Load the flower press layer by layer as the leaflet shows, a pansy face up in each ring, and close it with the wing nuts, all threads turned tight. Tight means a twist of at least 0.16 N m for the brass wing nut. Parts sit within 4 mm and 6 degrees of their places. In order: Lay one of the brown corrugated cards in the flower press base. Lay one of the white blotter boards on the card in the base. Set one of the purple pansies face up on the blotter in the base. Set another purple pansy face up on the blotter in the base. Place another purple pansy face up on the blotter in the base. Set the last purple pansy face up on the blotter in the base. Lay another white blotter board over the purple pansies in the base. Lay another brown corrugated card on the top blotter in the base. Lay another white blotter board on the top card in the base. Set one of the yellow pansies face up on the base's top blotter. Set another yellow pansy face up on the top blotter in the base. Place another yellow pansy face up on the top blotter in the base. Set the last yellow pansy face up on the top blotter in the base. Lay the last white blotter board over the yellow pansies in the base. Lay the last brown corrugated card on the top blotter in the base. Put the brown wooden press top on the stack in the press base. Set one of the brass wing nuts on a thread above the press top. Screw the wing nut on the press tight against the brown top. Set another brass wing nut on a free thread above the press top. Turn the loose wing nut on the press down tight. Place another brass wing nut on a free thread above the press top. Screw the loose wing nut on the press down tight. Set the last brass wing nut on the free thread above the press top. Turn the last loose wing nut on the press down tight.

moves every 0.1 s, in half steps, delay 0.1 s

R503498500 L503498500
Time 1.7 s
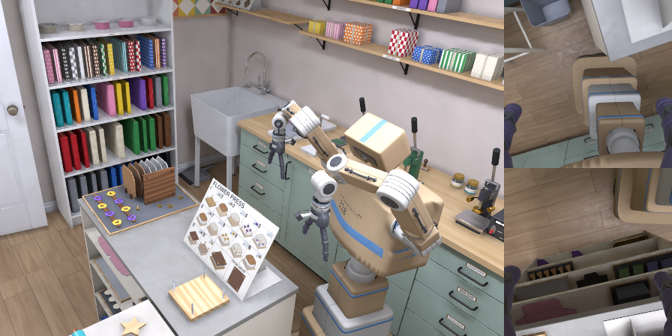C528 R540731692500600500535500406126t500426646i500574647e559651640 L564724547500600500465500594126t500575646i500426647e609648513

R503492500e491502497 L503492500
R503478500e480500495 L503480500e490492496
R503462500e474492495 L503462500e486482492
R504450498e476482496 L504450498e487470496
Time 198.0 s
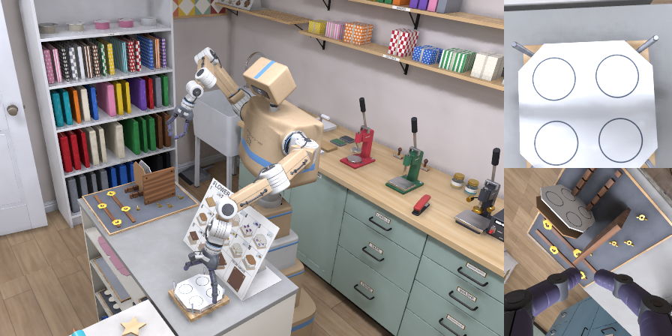C528 R420705714459590487590537477012t500485646i500514646e454632776 L466771543471593479440499580126t500596631i500404633e530686589

L502460504
L502476504
L503488503
hold
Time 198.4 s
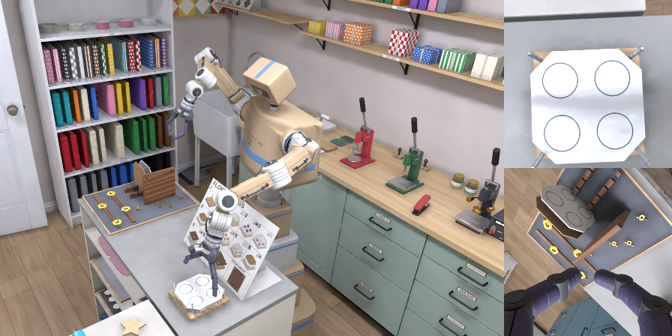C528 R420705714459590487590537477012t500485646i500514646e454632776 L466764543471593479440499580126t500596631i500404633e531681588

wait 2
Lt500499501i500501501
Lt500494506i500507505
Lt500486511i500514510
L502496504t500481513i500519512
Lt500484510i500517510
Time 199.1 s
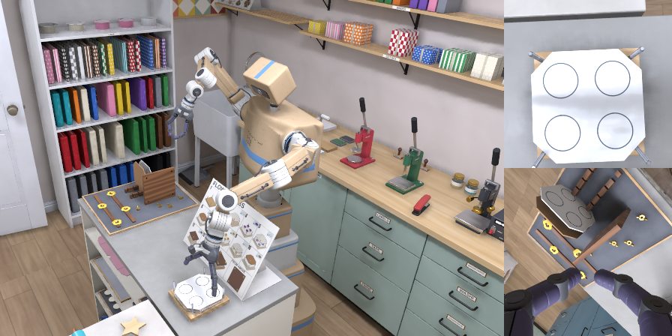C528 R420705714459590487590537477012t500485646i500514646e454632776 L466764543471593479440499580126t500587639i500412639e530681588

hold
hold
hold
hold
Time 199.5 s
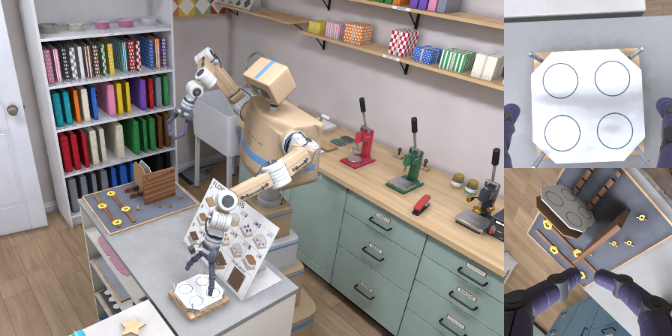C528 R420705714459590487590537477012t500485646i500514646e454632776 L466764543471593479440499580126t500574646i500425646e530681588

L514492503499494499500t500488500i500512500
L531486499499484499500
L558478497499468499500i500511499
L582472493499454499500t500494499i500510499
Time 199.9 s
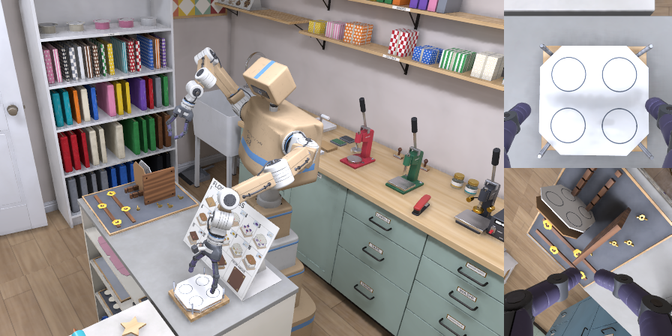C528 R420705714459590487590537477012t500485646i500514646e454632776 L470763542473593476434500575110t500563647i500437647e533679587

L604464489497440497500t500494500i500512500
L623458488494430497500t500494499i500513500e572490480
L627456486492428500500t500494500i500513500
L626458485490430502500t500493500i500512495
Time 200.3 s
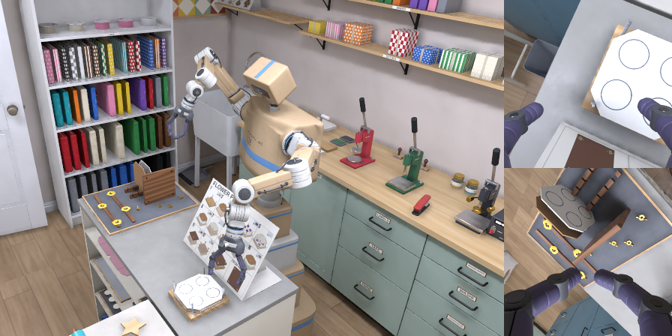C528 R420705714459590487590537477012t500485646i500514646e454631776 L496754538489592463405502532087t500555646i500452646e553675581

L611462488489436500500t500493500i500512489
L595468491489446500500t500492500i500512486
L569476494492462500500t500492497i500504493e521490501
R500498503 L545484496494476500500t500491494i500503494
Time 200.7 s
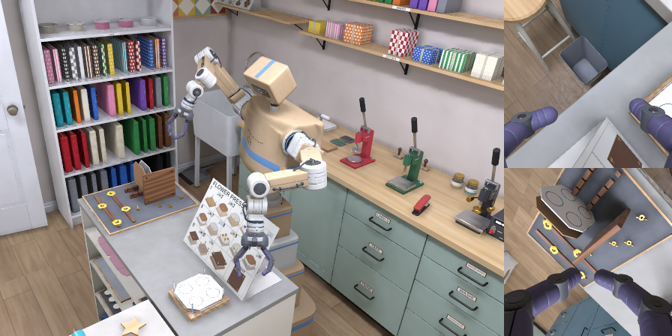C528 R420705714459591487590537477012t500485646i500514646e454631776 L516748535503589454400500495062t500546646i500467634e563674581

L521490501497488500500t500491491
Lt500492490
L500496503t500496494
Lt500498496
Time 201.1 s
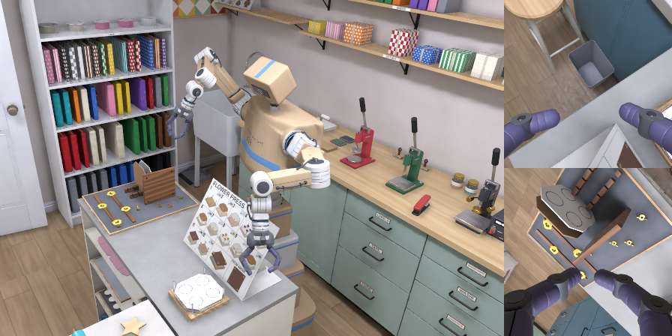C528 R420705714459590487590537477012t500485646i500514646e454631776 L519747535505588453401500489051t500536636i500468631e565674581

Lt500498497 B500500499
Lt500498499i500502500 B499499492
Lt500498502i500505499 B498498480
Lt500499499i500500501 B497496465
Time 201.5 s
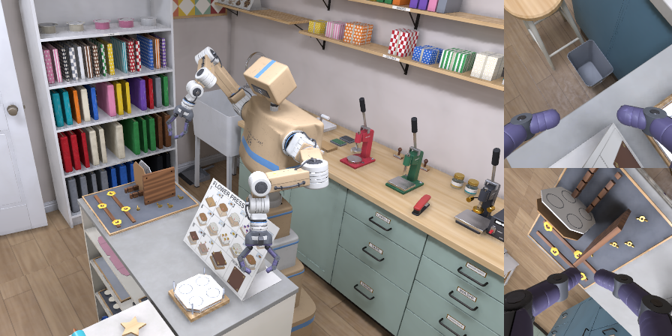C528 R420705716459590488589537475012t500485646i500514646e454631777 L516748535504588454400500491049t500534633i500468631e563674581

Lt500499497i500499500 B497495452
B496494440
B494493432
Li500499500 B493493426
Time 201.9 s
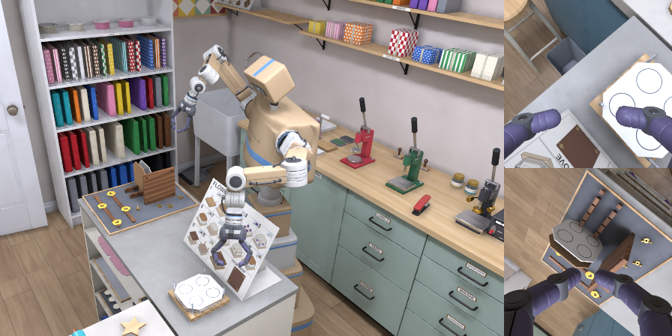C528 R422705736458591494585537462012t500485646i500514646e463631790 L489747543497588453400500506047t500533631i500468631e545673581

B494493426
B494493428
L501498501 B495493432
B496494441
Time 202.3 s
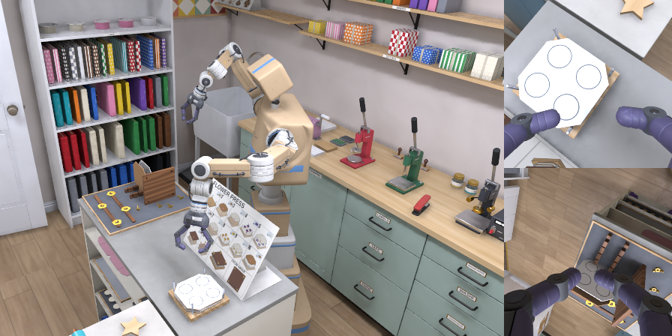C528 R430705764458590503575537445012t500485646i500514646e482631808 L454747561487588455404500527048t500533630i500468631e517674586

B496495452
B497496465
B498498479
B500499490
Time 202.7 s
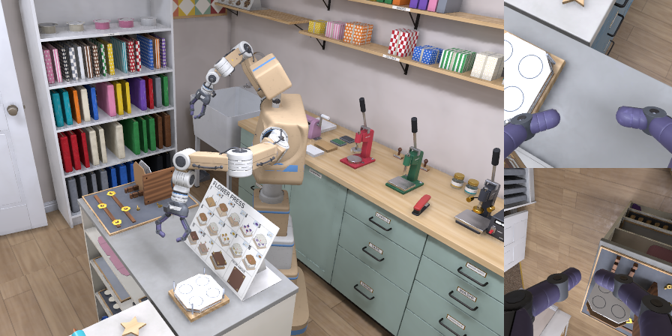C528 R438705781458590509567537435012t500485646i500514646e497631818 L435747576481588457408500540048t500533630i500468631e497674594

B501500487
B502501475
B504501460
B505501447
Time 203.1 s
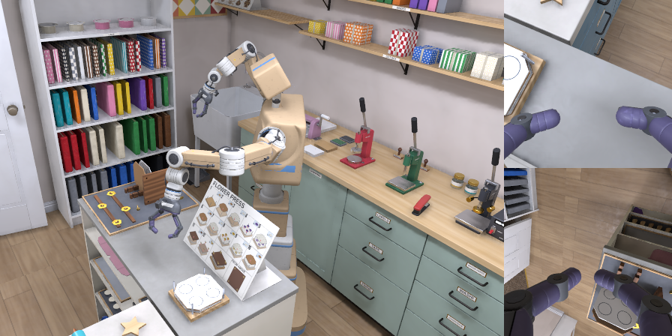C528 R440705786459590511563537432012t500485646i500514646e500631820 L426748582479588458411500545048t500533630i500468631e491674596

B506501438
B507501431
B507502426
B507502424
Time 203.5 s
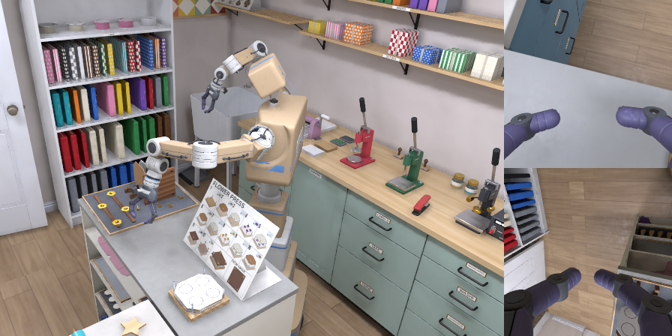C528 R451705804462590519549537421012t500485646i500514646e515631826 L398747606471588463421500561048t500533630i500468631e467674606

B507501429
B506501434
B505501444
B504501458
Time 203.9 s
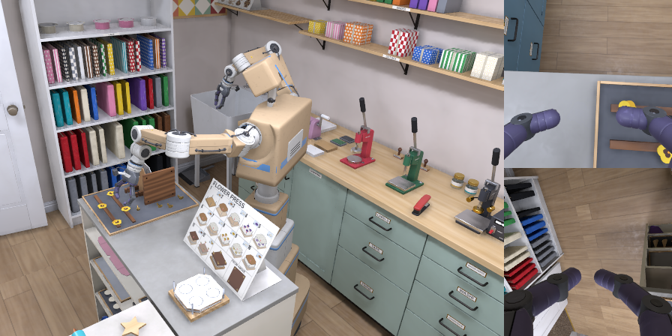C528 R465705820466590526532537413012t500485646i500514646e534631828 L374747637465588469435500576048t500533630i500468631e441674624

B503501471
B501500485
hold
hold
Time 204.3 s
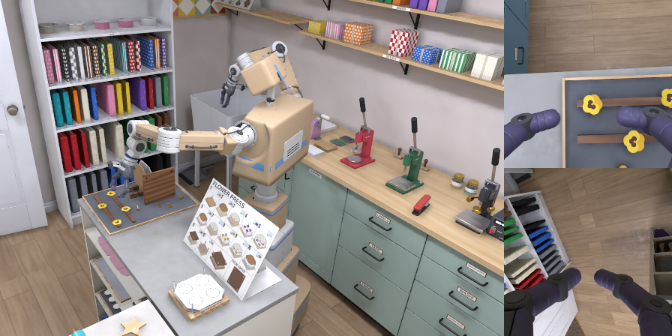C528 R471705825468590528526537411012t500485646i500514646e542631828 L368748649463588472440500580048t500533630i500468631e431674634

hold
hold
L503508503
L503524503
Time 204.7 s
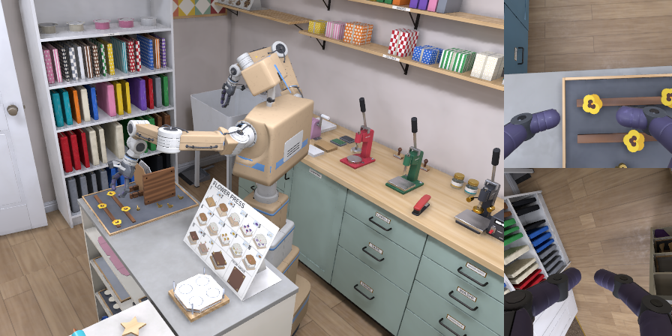C528 R471705825468590528526537411012t500485646i500514646e542631828 L368748649463588472440500580048t500533630i500468631e430674634

L502550504
L502572504
L502584504
L500580506
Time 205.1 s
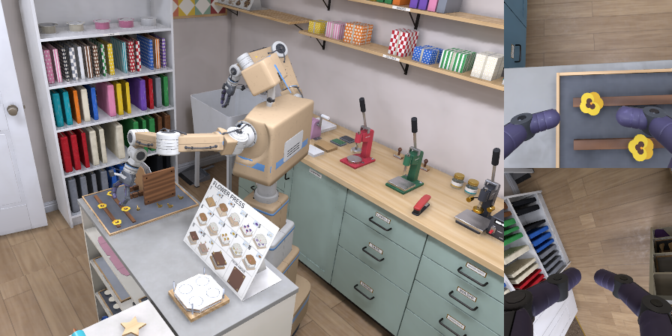C528 R471705825468590528526537411012t500485646i500514646e542631828 L367760650463588472440501580048t500533630i500468631e429678635

L502560504
L503536503
L504514501
L504502501
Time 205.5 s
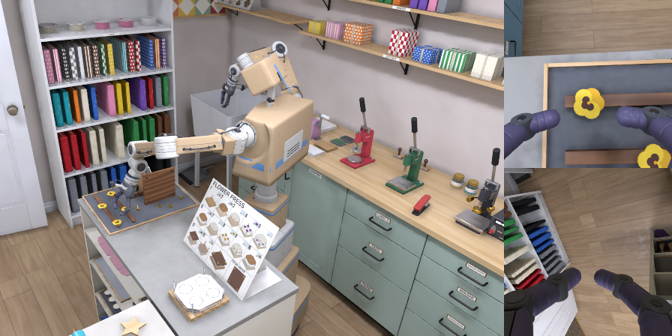C528 R471705825468590528526537411012t500485646i500514646e542631828 L367772650463588472440500580048t500533630i500468631e427683638

hold
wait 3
L500496503
hold
hold
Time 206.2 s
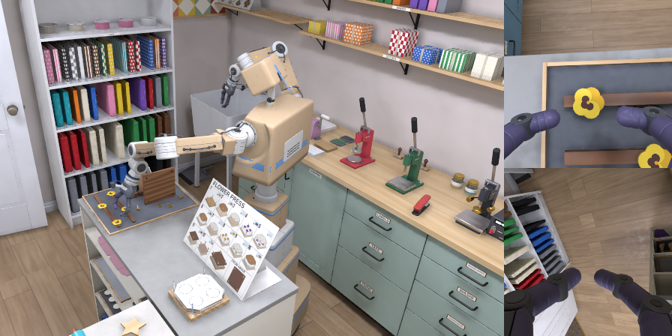C528 R471705825468590528526537411012t500485646i500514646e542631828 L367772651463588472440500580048t500533630i500468631e427684638

hold
L503500500
L501506499
L498516496
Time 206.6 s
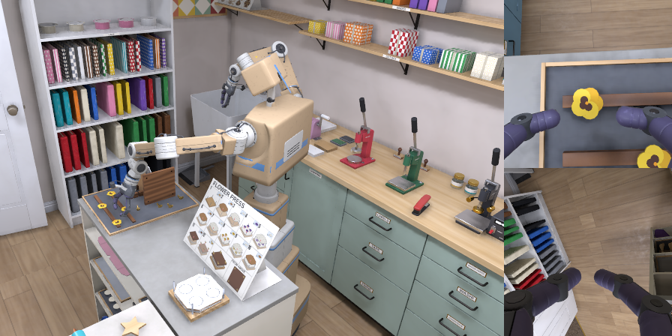C528 R471705825468590528526537411012t500485646i500514646e542631828 L367773651463588472440500580048t500533630i500468631e427684638

L497524494
L496532493
L497534492
L498526493
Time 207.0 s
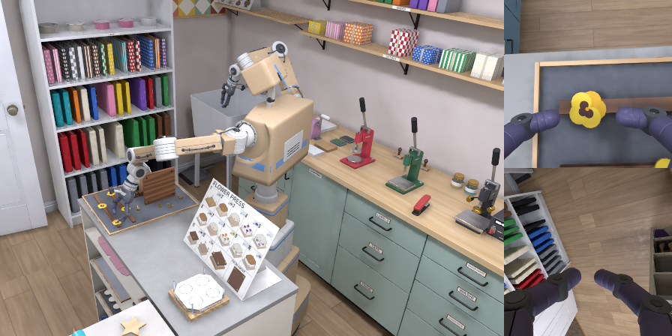C528 R471705825468590528526537411012t500485646i500514646e542631828 L365780649463588472440500580048t500533630i500468631e426687640

L498518496
L500510497
hold
L503498500
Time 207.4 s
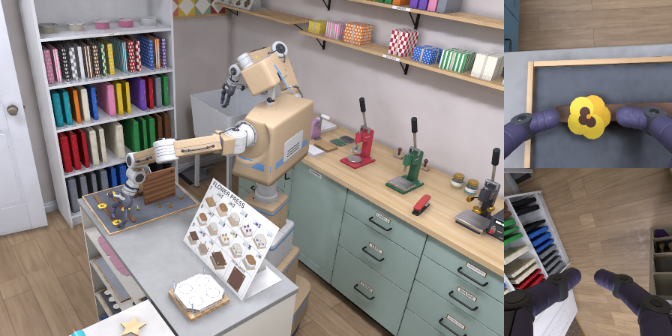C528 R471705825468590528526537411012t500485646i500514646e542631828 L364784648463588472440500580048t500533630i500468631e425689641

hold
hold
Lt500496500i500505500
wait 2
Lt500493500i500505500
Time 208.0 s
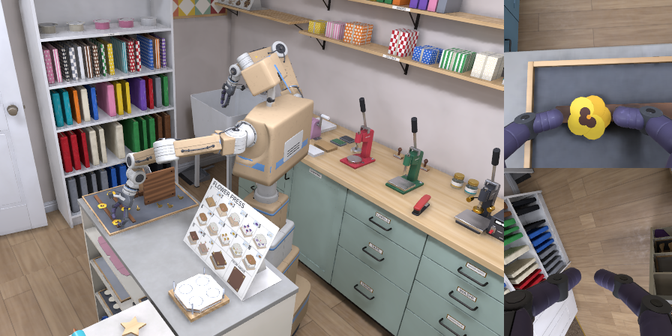C528 R471705825468590528526537411012t500485646i500514646e542631828 L364784648463588472440500580041t500529630i500471631e425689641

Li500506500
hold
Lt500500499i500502500
Li500504498
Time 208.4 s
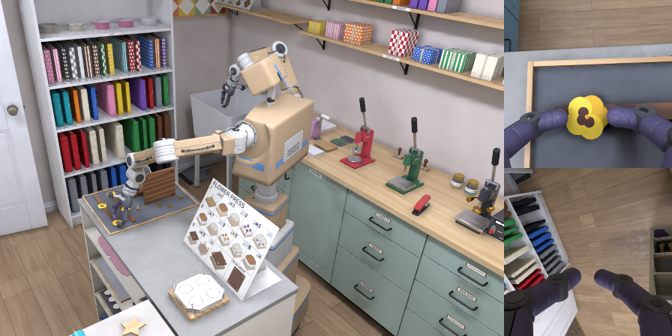C528 R471705825468590528526537411012t500485646i500514646e542631828 L364784648463588472440500580033t500525631i500475631e425689641

Lt500498498i500507497
hold
Lt500496498i500507497
L504492501
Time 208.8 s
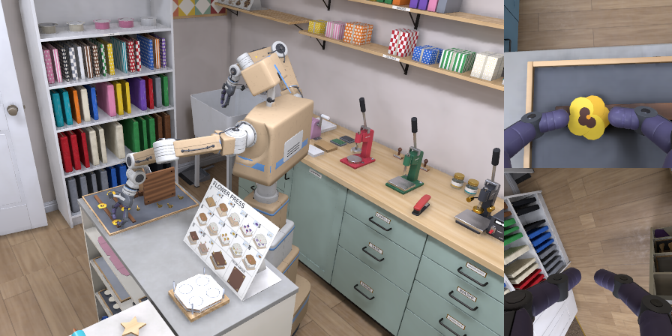C528 R471705825468590528526537411012t500485646i500514646e542631828 L364784648463588472440500580033t500526630i500476631e425689641

L504486498t500495498
L504476490
L505466477
L507452452
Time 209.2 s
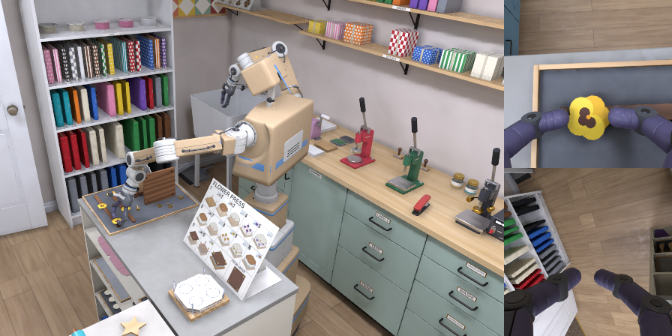C528 R471705825468590528526537411012t500485646i500514646e542631828 L365781647462588472440500580033t500526630i500476631e426688640

L510440432
L512432412
L513428399
L514436405
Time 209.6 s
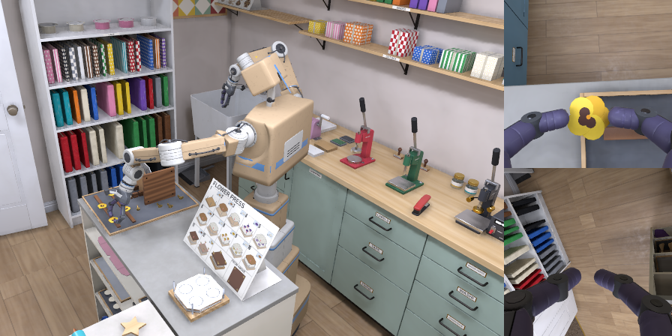C528 R471705825468590528526537411012t500485646i500514646e542631828 L366769631462588472440500580033t500526630i500476631e433685627

L513448423499498501500
L509462447
L506474467
L504486484
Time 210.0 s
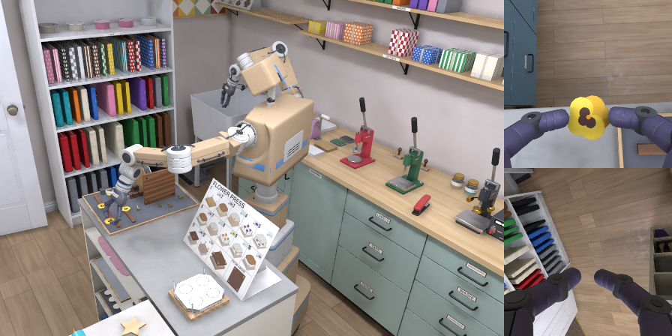C528 R471705825468590528526537411012t500485646i500514646e542631829 L368759616462588472440499580033t500526630i500476631e442685617

hold
L503496500
hold
hold
B496500510
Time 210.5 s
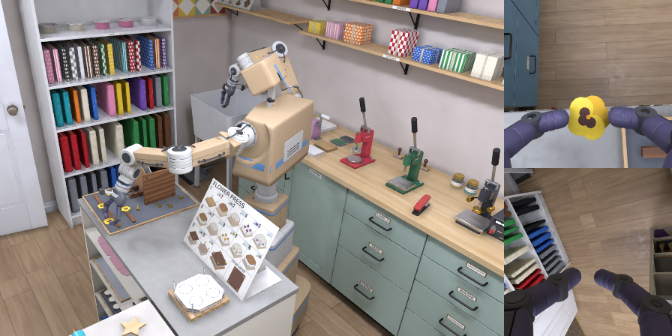C528 R471705825468590528526537411012t500485646i500514646e542631829 L368759615462588472440500580033t500526630i500476631e443685616

B489501527
B483501544
B478501554
B476501559
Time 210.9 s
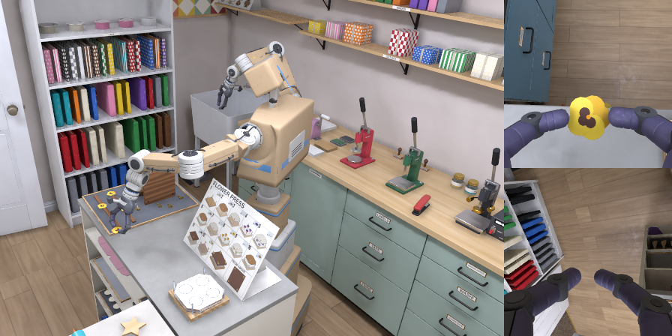C528 R467705816466590525534537413012t500485646i500514646e538631826 L383759597465588468433500574033t500526630i500476631e455685607

B477500558
B482500548
B488501532
B494501516
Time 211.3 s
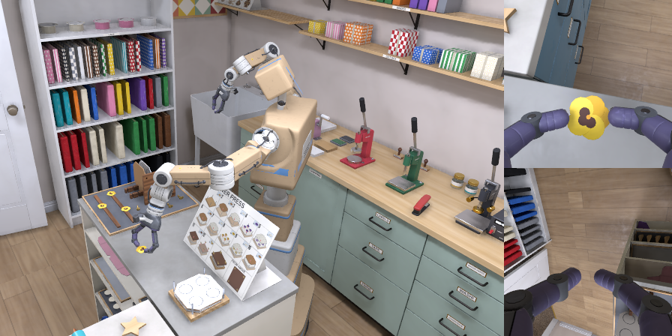C528 R462705800462590520547537420012t500485646i500514646e530632821 L412759571470588464422499563033t500526630i500476631e482685592

B495503516
B491507530
B486510546
B483512556
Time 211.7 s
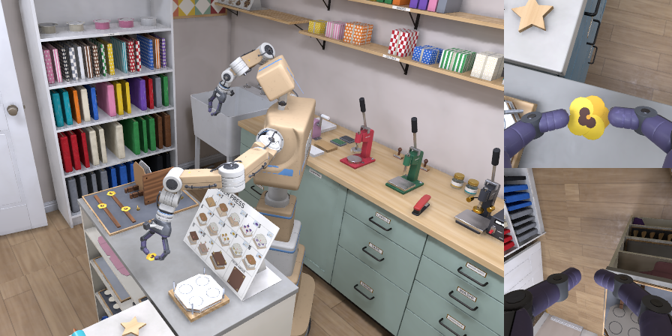C528 R457705789461591516554537424012t500485646i500514646e523631815 L429759556474588460417500555033t500526630i500476631e500685581

B482513558
B483512556
B487509543
B492506526
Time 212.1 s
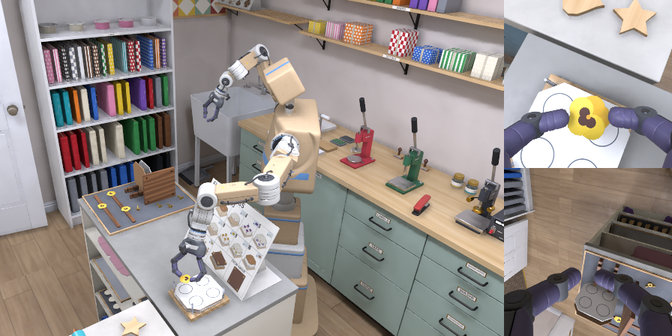C528 R453705767459590510565537434012t500485646i500514646e514632804 L462759532480588457409499542033t500526630i500476631e527685570

hold
hold
hold
hold
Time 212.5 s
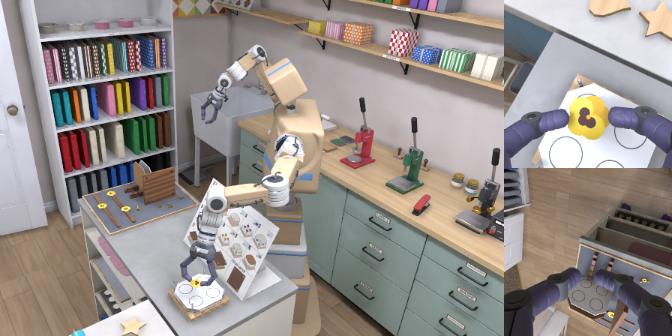C528 R452705765459591509566537434012t500485646i500514646e513632802 L464759531481588457409500540033t500526630i500476631e529685569

hold
R504498501
hold
hold
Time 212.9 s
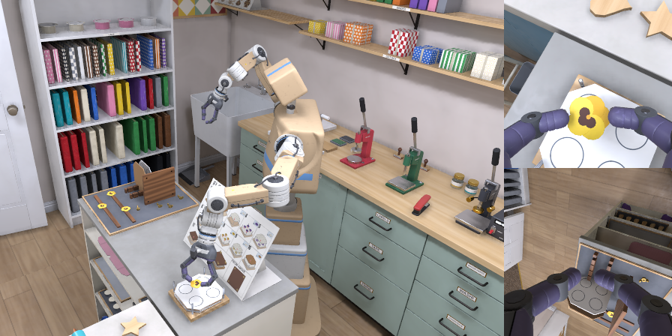C528 R453705765458590509566537435012t500485646i500514646e513631802 L465759531481588457408500540033t500526630i500476631e530685568

hold
hold
L503500503
L501508501
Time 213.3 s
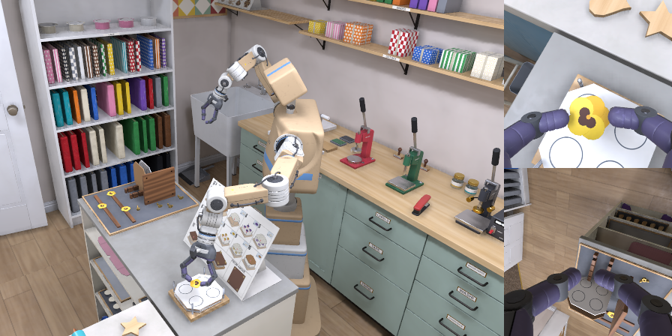C528 R453705765458590509566537434012t500485646i500514646e513632802 L464759531481588457409500540033t500526630i500476631e530685569

L501518501
L501528501
L503536500
L501542499
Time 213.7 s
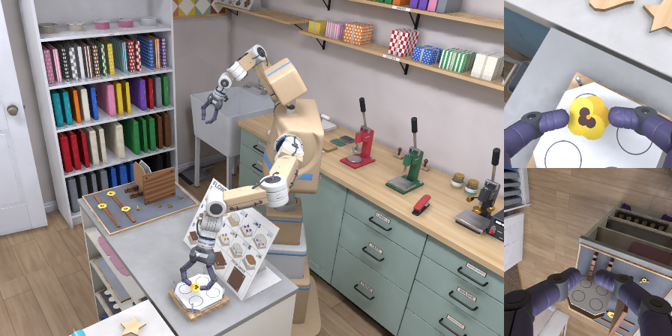C528 R453705765458590509566537434012t500485646i500514646e513632802 L464764531481588457408500540033t500526630i500476631e529686569

L501544499
L503540500
L501530501
L501522501
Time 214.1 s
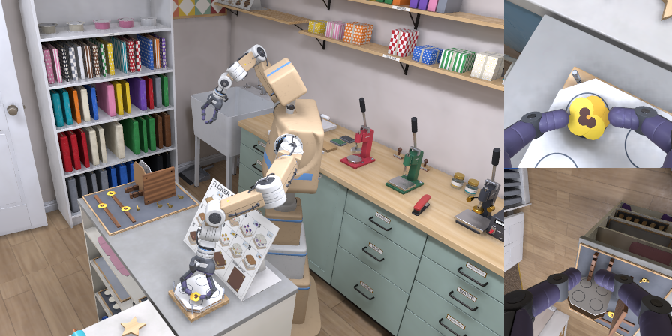C528 R453705765458590509566537435012t500485646i500514646e513632802 L464774530481588457408500540033t500526630i500476631e526687570

L501512501500500500500
L503504503
hold
hold
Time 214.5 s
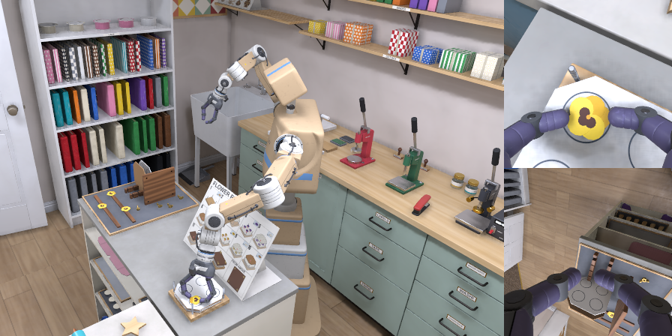C528 R453705765458590509566537434012t500485646i500514646e513632802 L464777530481588457408500540033t500526630i500476631e524688570

hold
hold
hold
L506496500
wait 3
